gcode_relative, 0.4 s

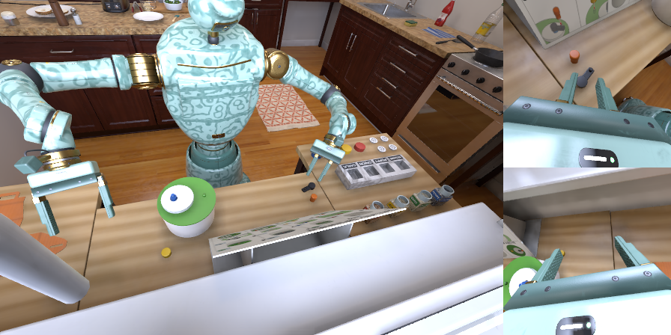R 606 -393 988, 71 9 -70, 12 -99 0, 97. L 528 275 850, 46 -57 -68, -77 -63 1, 34. Camera 934 -152 1459, -61 26 -75, 31 95 8

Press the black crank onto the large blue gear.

T1 G91 G1 X0.0 Y-0.1 Z0.0
T2 G91 G1 X2.6 Y-1.6 Z-6.1 A1.1 B0.3 C0.0 S34.5
